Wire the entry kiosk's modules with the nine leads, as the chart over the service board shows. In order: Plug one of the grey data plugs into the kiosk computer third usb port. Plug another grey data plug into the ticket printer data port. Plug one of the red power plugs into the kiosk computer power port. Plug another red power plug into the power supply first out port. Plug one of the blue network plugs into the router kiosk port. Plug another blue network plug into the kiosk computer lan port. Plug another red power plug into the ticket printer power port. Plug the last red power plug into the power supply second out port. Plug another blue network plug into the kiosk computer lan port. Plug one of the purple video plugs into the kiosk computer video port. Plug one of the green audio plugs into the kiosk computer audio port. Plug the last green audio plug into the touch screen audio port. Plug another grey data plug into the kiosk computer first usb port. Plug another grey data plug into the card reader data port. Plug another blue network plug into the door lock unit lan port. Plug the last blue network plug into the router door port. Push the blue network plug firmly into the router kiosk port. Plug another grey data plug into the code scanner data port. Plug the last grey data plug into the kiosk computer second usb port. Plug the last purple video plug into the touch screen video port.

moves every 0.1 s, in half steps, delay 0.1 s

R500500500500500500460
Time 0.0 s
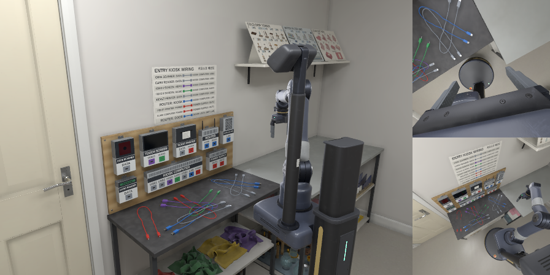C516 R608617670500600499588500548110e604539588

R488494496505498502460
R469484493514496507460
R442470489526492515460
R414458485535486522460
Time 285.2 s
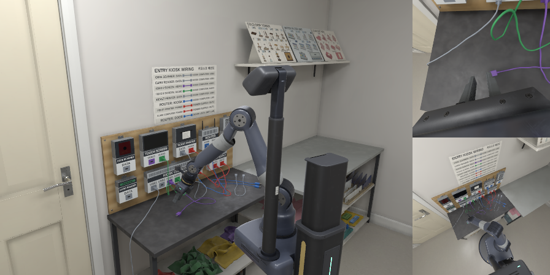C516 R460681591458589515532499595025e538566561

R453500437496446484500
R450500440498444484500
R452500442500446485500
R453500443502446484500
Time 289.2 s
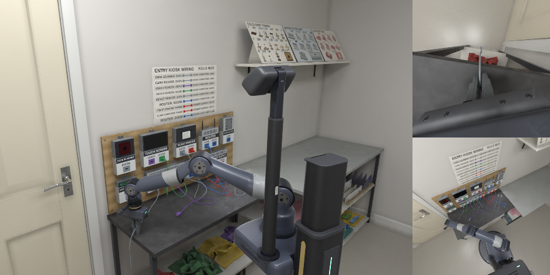C516 R416706564500600500406500534003e494615555

hold
hold
hold
R503478503500504500500
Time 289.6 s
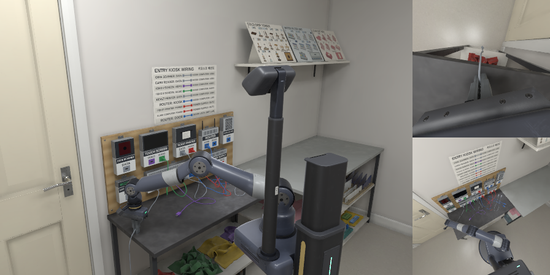C516 R416706564500600500406500534002e494615555

R506456509501508502500
R508438514501512502500
R510434515500514500500
R511430517499514498500
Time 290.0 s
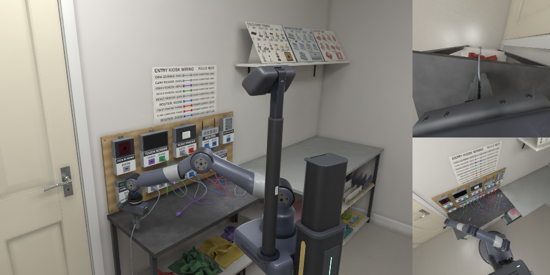C516 R417696566499600500409499541002e497608555

R512430519499516498500
R510430520500518500500
R512432519500520500500
R513432521500520500500
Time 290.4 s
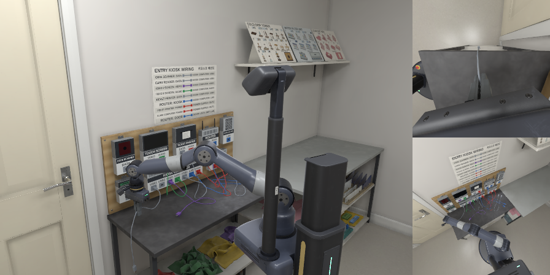C516 R419682570500600500415500552002e501601557

R514432523500520500500
R514432524500522500500
R514434524500522500500
R517434526500526500500
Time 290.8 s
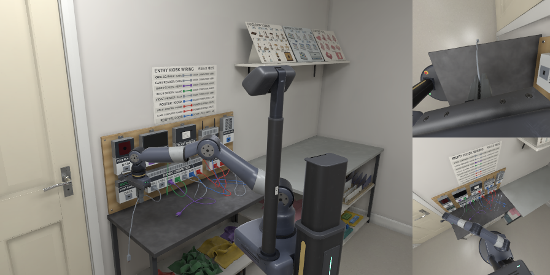C516 R421667575500600500424500565002e504595559

R518434529500530500500
R521438530500532500500
R521438530500534500500
R522440534500536500500
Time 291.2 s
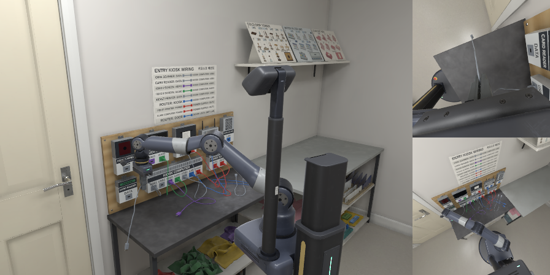C516 R425654581500600500441500581002e508591562

R522442534500536500500
R521448530500534500500
R518458523500528500500
R512476513500516500500
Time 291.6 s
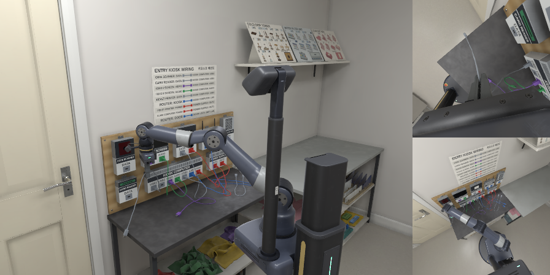C516 R429642588500600501464499593002e511588565

hold
hold
R502498499
hold
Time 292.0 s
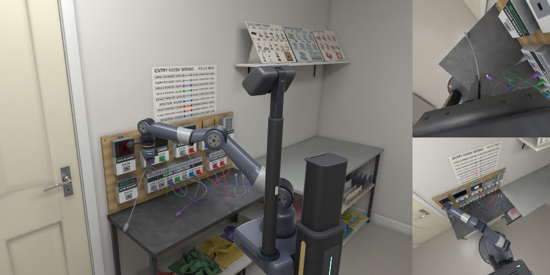C516 R430640589500600501468499595002e511588565

hold
hold
hold
hold
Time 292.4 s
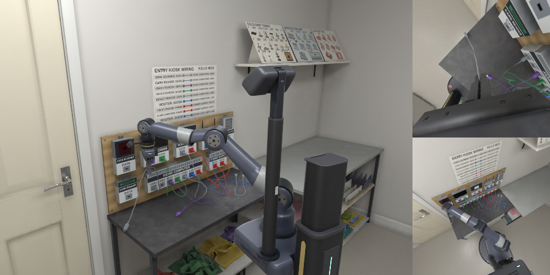C516 R430640589500600501468499595002e511588565

hold
hold
R506492509497510499500
R508484520497522499500
R511480526498530501500
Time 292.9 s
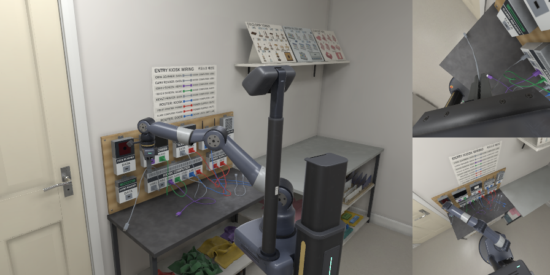C516 R430639591500600499476501597002e511589566

R514480524500534500500
R524494516500534500500
R529512503500528500500
R533530485500516500500
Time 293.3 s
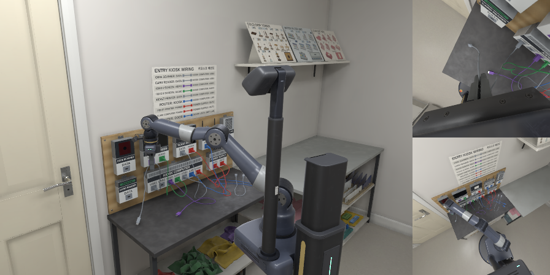C516 R434638595500600499499501600002e514585567

R534544471500504500500
R532550468500494500500
R529552471500490500500
R526554474500488500500
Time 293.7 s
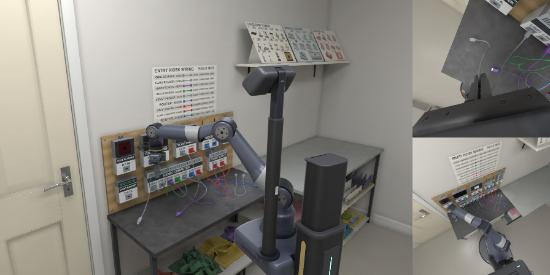C516 R441649588500600499498501600002e521578563

R524556473500486500500
R522556474500484500500
R522556474500484500500
R523556476501484502500
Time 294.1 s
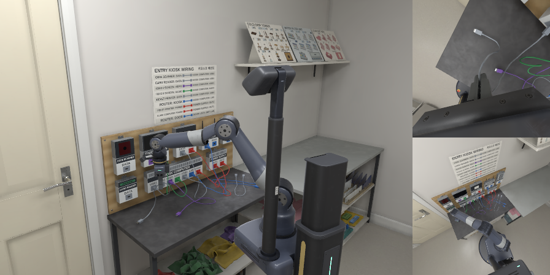C516 R445662583500600499487501599002e522576561

R523558476501482502500
R521560476500482500500
R517560478500482500500
R515560479500482500500
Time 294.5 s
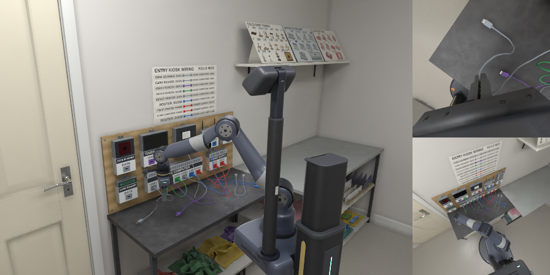C516 R449675578500600500473500596002e522576559

R513560479500480500500
R512562482500480500500
R510564483500480500500
R508564484500480500500
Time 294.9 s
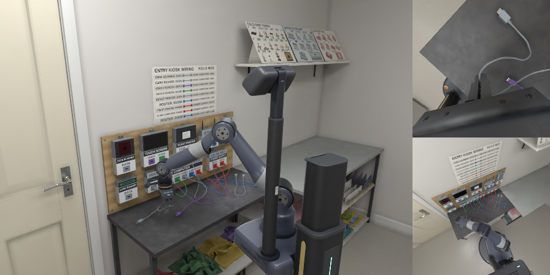C516 R451689573500600500459500591002e518580559

R507562486500480500500
R506560489501482502500
R507556491500486500500
R504540494500490500500
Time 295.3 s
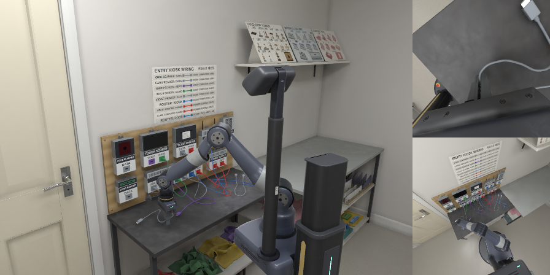C516 R452702571500600500447500585002e512585558

R501524497498494501500
R502510499
hold
hold
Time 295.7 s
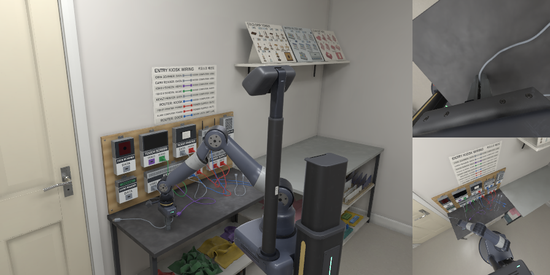C516 R452706570500600499445501584002e511587559

hold
hold
R514494503503498501500
R527490508503496501500
R537490511503494501500
